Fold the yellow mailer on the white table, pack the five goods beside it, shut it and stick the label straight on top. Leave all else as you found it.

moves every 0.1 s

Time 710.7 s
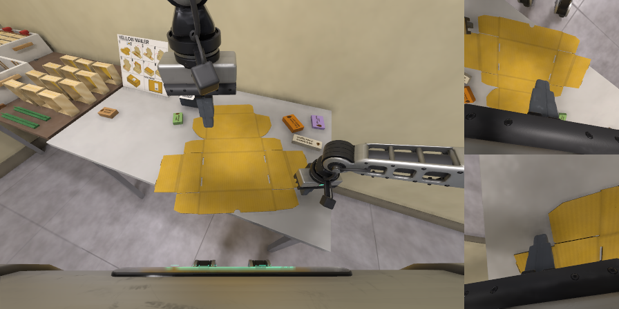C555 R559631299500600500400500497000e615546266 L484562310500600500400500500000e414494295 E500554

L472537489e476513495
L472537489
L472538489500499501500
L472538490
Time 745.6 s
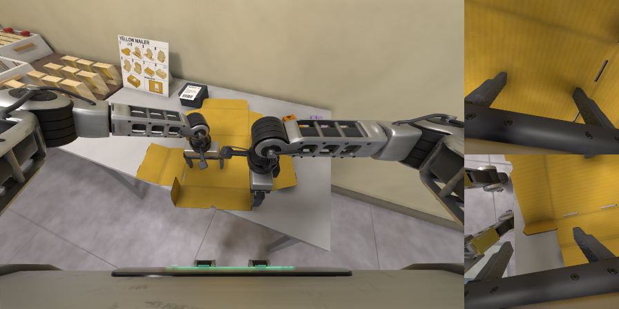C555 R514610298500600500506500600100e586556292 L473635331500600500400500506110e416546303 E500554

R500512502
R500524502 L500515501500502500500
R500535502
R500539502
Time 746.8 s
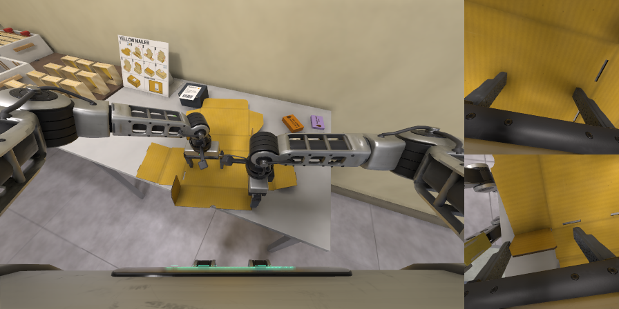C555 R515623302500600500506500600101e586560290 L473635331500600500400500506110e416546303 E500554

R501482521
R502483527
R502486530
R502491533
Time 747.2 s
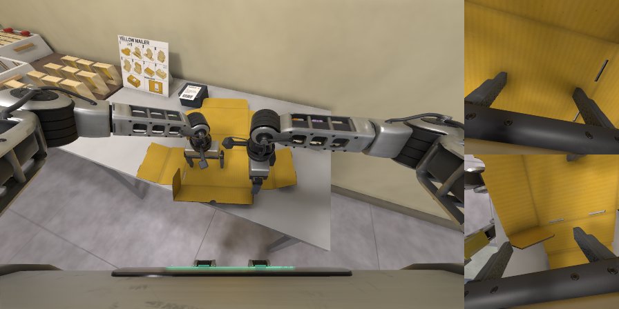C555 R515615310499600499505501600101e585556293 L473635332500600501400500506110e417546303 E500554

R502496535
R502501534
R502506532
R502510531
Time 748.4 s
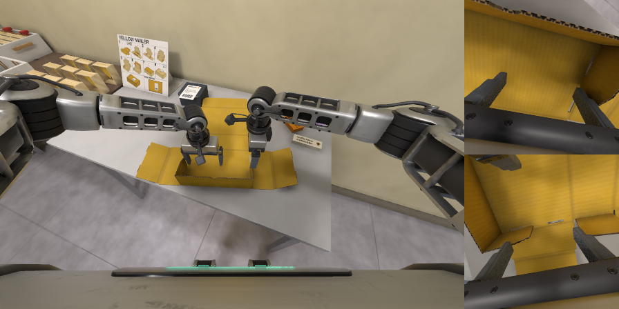C555 R517617331499600499506501600100e579553296 L473625330500600500400500507110e413540302 E500554

L500461481e487477497
R501506499501500499500 L501470472
L502481465
L503496463
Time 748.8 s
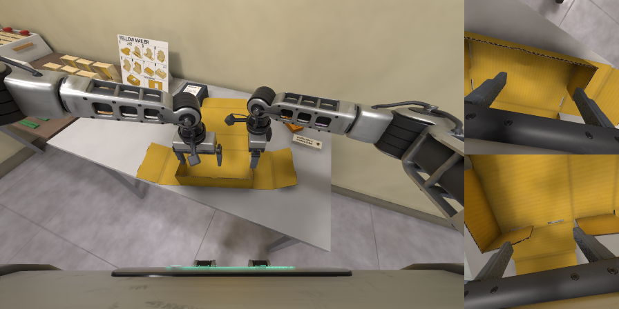C555 R517617331500600499506501600100e579554296 L473612318500600500400500508110e407532300 E500554

L504507466
L503508479
hold
hold
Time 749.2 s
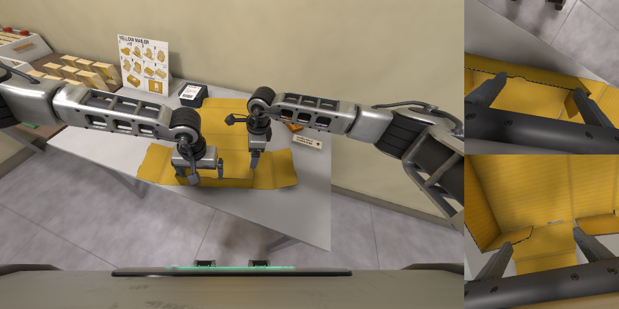C555 R517617331500600499506501600100e579554296 L474613308500600500400500508110e406533300 E500554

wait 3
L500501500
hold
L500501501
hold
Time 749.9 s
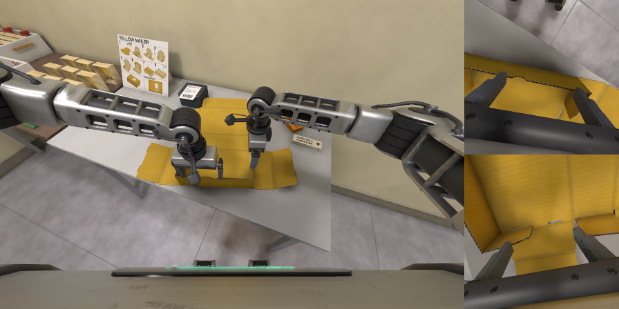C555 R517617331500600499506501600100e579554296 L474614309500600500400500508110e407534300 E500554

hold
L501504500
L501507501
L501508501
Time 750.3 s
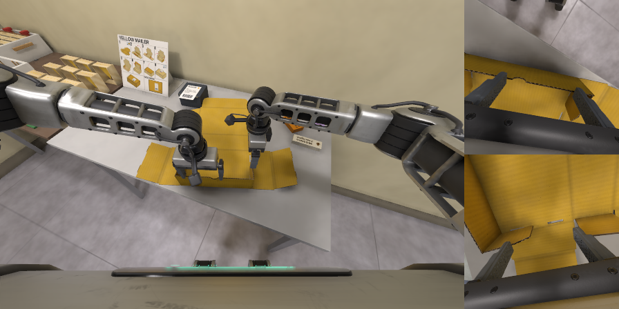C555 R517617331500600499506501600100e579554296 L474616309500600500400500508110e407534300 E500554

R501503498 L500507501
R501488498 L500510501
R501472501 L500513503
R501470515
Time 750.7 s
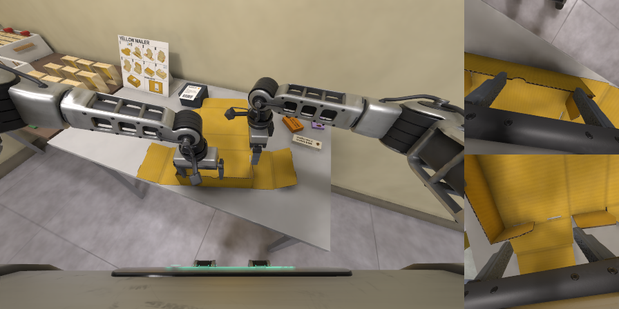C555 R517609332500600500506500600100e580551297 L474616310500600501400500508110e407535301 E500554

R502480528 L500514500
R502491537
R503498541
R503501543
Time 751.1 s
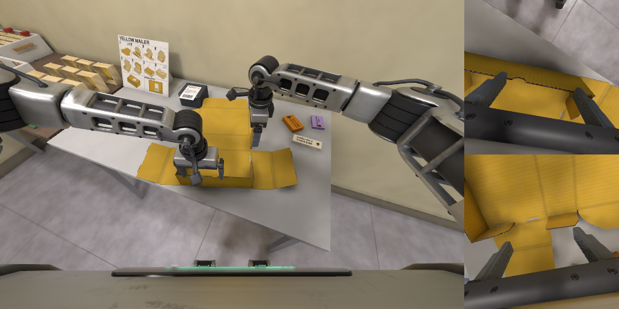C555 R519605348500600500506500600100e574547301 L474616310500600501400500508110e407535301 E500554

R503505541
R502523526
R501542510
R500552502
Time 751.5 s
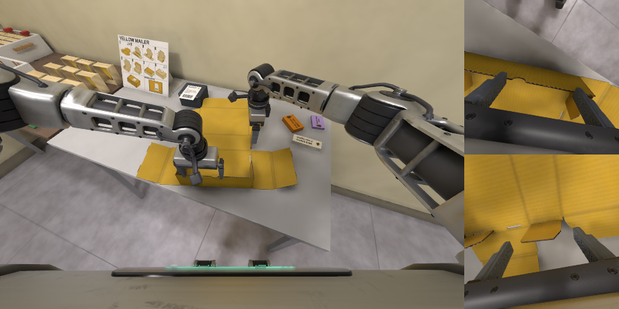C555 R520617357500600500506500600100e565549302 L474616310500600501400500508110e407535301 E500554

R500549500
R500531498
R500509497
R500494496
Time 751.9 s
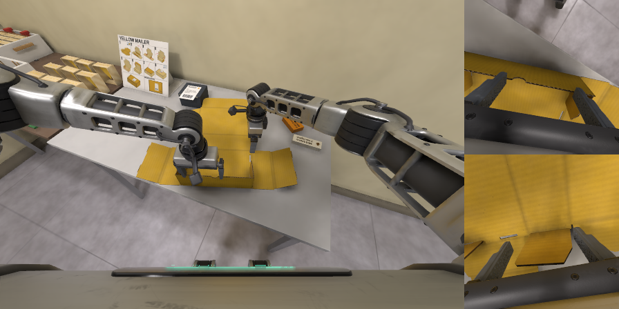C555 R520627356500600500506500600100e562555301 L474616310500600501400500508110e407535301 E500554

R500487494
R499481487
R499477480
R499479476
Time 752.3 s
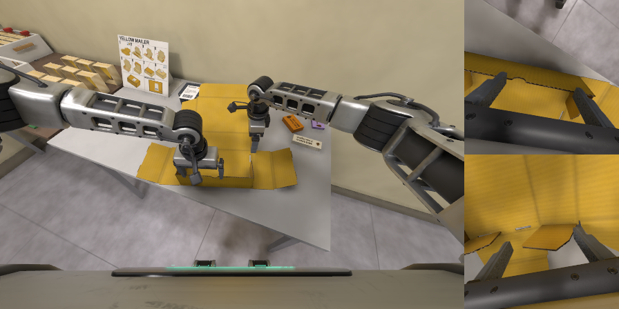C555 R519618349500600501506499600100e570552300 L474616310500600501400500508110e407535301 E500554

R499485474
R498491472
R498496471
R499502471
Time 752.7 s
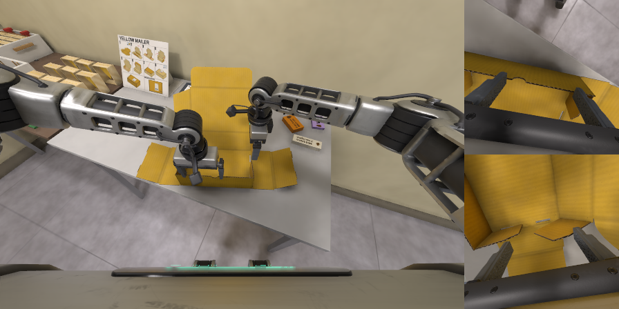C555 R518613337500600502506498600101e578551298 L474616310500600501400500508110e407535301 E500554

R499505473
R499505483
hold
hold
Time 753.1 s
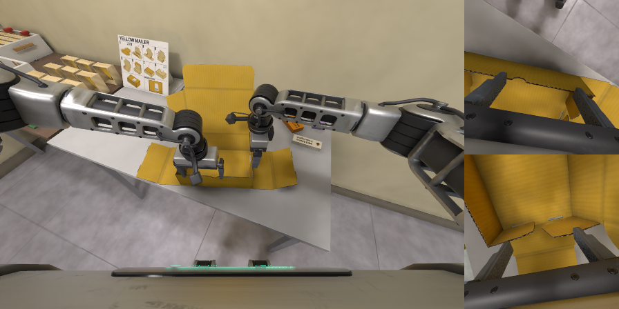C555 R518614331500600501506499600100e581552296 L474616310500600501400500508110e407535301 E500554

R500502500
R500503499499500500478
R499505498499503500500
R499507496498505500500
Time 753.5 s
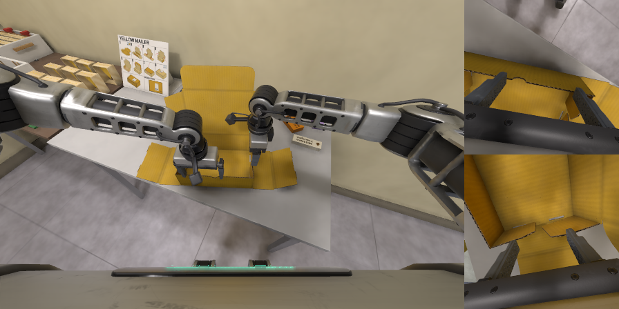C555 R517614330500600501509499600079e581552296 L474616310500600501400500508110e407535301 E500554

R499510493
R500512491
R501512493
R501512498 L500512499
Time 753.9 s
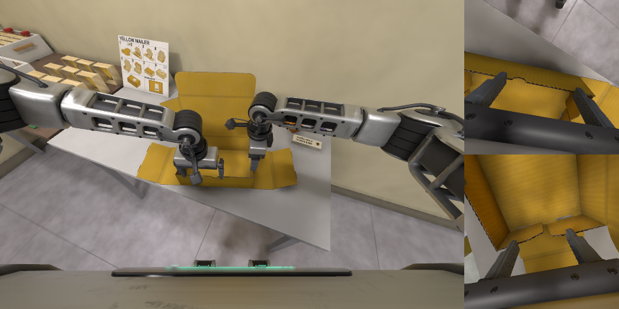C555 R517617327500600501510499599078e582554296 L474616310500600501400500508110e407535301 E500554

R501512501 L500507499
R501512502 L500500500
R502513502 L500490500
R502512503 L500482501
